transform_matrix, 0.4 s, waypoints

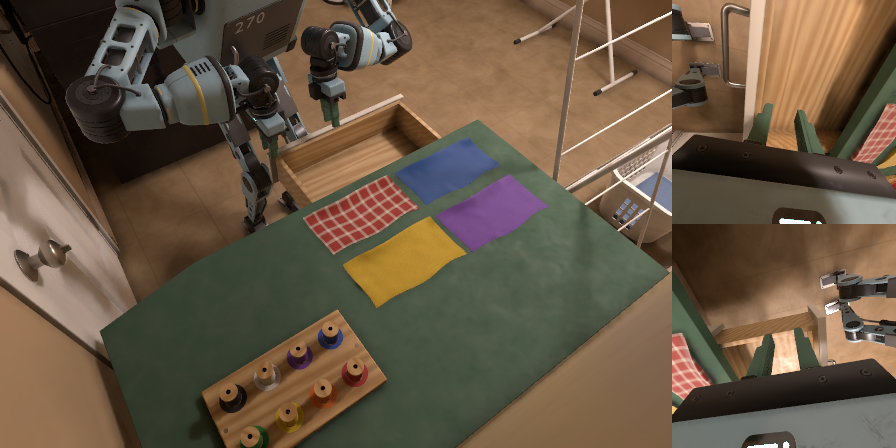R 369 -208 865, 0 0 -100, -99 15 0, 29. L 368 -1 838, 24 -4 -97, 96 -17 24, 32. Base. Camera 1061 -620 1645, -43 39 -81, 68 74 0
right matrix: -0.146 -0.989 0.000 0.369 -0.989 0.146 0.003 -0.208 -0.003 0.001 -1.000 0.865; gripper: 0.029
left matrix: 0.172 0.956 0.236 0.368 0.985 -0.167 -0.041 -0.001 0.000 0.239 -0.971 0.838; gripper: 0.032
base: 0.000 0.000 0.000

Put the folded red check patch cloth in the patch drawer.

right matrix: -0.146 -0.989 0.000 0.368 -0.989 0.146 0.004 -0.208 -0.004 0.000 -1.000 0.866
left matrix: 0.171 0.981 0.093 0.398 0.985 -0.170 -0.018 -0.022 -0.002 0.095 -0.995 0.864
